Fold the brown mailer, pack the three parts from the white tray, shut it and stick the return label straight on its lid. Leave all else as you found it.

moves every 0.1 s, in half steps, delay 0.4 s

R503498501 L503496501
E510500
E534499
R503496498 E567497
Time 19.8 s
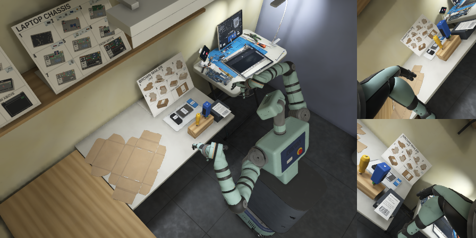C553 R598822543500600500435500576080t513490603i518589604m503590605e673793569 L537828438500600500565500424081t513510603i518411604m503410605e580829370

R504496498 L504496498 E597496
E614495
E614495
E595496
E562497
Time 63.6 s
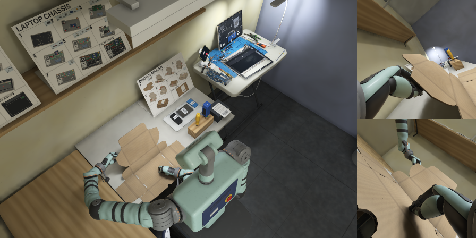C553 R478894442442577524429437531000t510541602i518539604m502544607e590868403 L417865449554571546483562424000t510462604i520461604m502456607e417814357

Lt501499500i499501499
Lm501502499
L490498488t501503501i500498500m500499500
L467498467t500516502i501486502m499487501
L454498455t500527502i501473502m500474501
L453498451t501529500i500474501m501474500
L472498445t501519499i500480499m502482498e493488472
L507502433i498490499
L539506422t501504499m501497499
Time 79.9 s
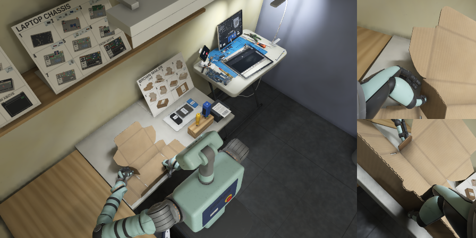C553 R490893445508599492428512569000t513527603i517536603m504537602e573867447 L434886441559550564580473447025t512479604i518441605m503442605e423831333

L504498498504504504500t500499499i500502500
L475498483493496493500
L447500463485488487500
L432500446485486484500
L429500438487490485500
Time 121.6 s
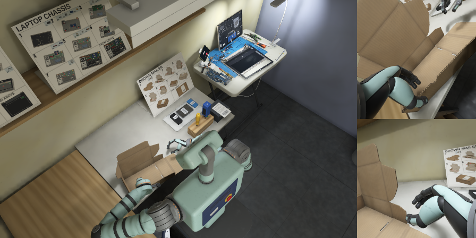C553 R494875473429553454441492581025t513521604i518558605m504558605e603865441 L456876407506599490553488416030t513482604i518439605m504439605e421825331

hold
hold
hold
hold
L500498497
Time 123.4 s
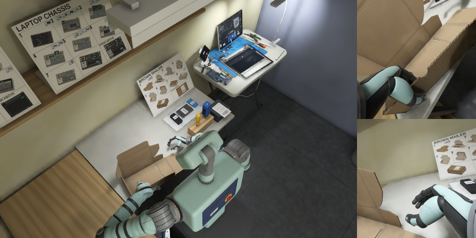C553 R494876476427550453446500584025t513521604i518558605m504558605e602865441 L455891407507599490554488417014t513474604i518448605m504447605e425833330

R471522506 L501504499t500496500i500505499m500504500
R444544511500498500500 L501510499t500496500i499503499m500504500
R435548506 L501514499t499500500m500505500e502504504
R438538497 L501520499t500497499m499500500e502506504
R447520484501500499500 L501520496t502481493i499510496m500503498e504506501
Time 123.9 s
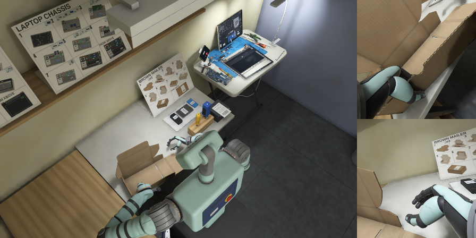C553 R491879477427550453446500584025t513521604i518558605m504558605e599866442 L456893407506599490554488417002t513469605i518456606m504453605e426834329

R459504471 Lt505466482i498518490m500506495e504508498
R481498461 L502518491t507457472i498524484m501511493
R501498455 Lm501508495
R502496450499502499500e507506463
R495496449497502497500e504504471 Lt507459473
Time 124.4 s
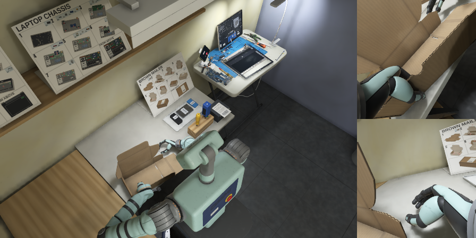C553 R475887474428550452445500584025t513521604i518558605m504558605e585869441 L455893408506599491554489417000t512470605i517460604m504459603e426834330

R480496454t500499501e491502483
R466496460e480502492
R459494468e473502500
R456494471e470502503
R455490472t501499500e468502503
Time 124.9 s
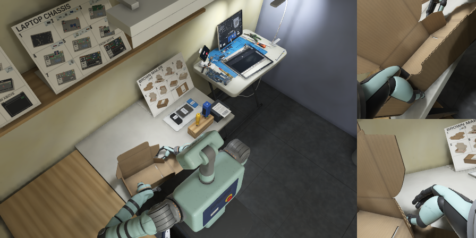C553 R474887462428550453446502584023t512522604i518558605m504558605e585870433 L455894408506599491554489417000t512469605i517461604m502460602e426834330

R459490474e470500503
R475492483t502500500
R497496497
R528498517e534496534
R557500533500500500500t501502500e562488554
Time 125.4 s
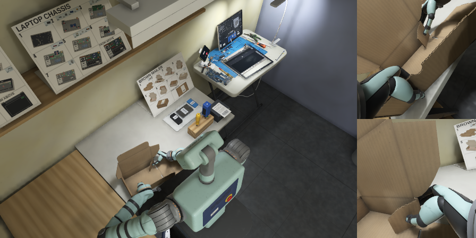C553 R462886454428550452446502584026t512519605i518558605m504558605e577871433 L455894408506599492554489417000t512469605i517461604m502460602e426834330

R571502544e576482550
R578502545
R584502536t499500500
R586502519
R576500480
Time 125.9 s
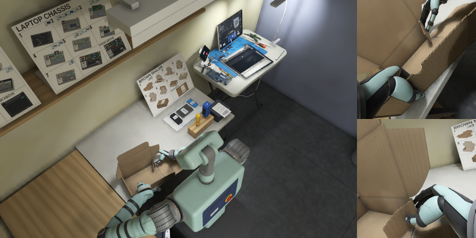C553 R472886460428550453446502584025t513520605i518558605m504558605e587868442 L455894408506599491554489417000t512469605i517461604m502460602e426834330

R562498441
R555496423501498501500
R550496418
R549498420
R549498420501498501500
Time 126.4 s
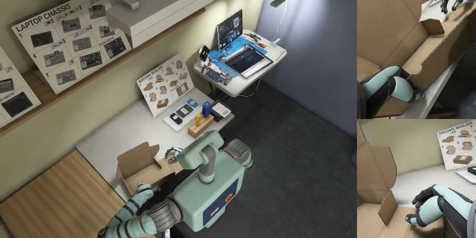C553 R494887459428550453446502584025t513520605i518558605m504558605e609863440 L455894408506599491554489417000t512469605i517461604m502460602e426834330

R543498420
R531498425
R497498443
R467498465
R457498493
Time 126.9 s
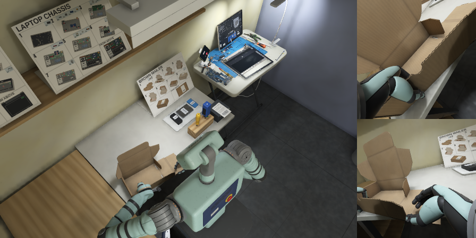C553 R508887437428550453445500584025t513520605i518558605m504558605e623857420 L455894408506599491554489417000t512469605i517461604m502459602e426834330

R455496516500498500500
R454496523501498501500
R453496519503498503500
R452496502504498501500m500501500
R450496487
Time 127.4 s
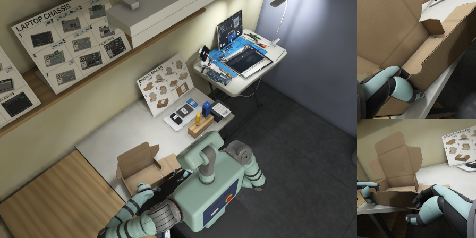C553 R501887430428550452445500583025t513520605i518558605m504558605e617860413 L455894408506599492554489417000t512469605i517460604m502459602e426834330

R451496477
R453496471
R455492469
R461490472
R475490483i500500501
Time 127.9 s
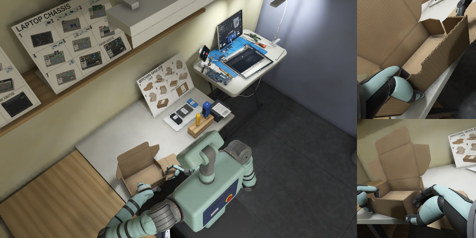C553 R488886430428550453444497583025t513520605i517557605m504558605e604866412 L455894408506599491554489417000t512469605i517461604m502459602e426834330

R497496497
R528500517
R554504536
R569504546i501498499
R574502549
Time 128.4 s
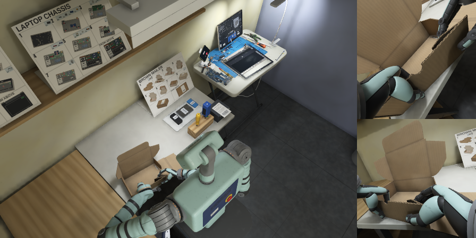C553 R481885425428550453444497583026t513520605i518560606m504558605e596867406 L455894408506599492554489417000t512469605i517461604m502459602e426834330

R577502552i500500499
R573502548
R544500529
R513498509
hold
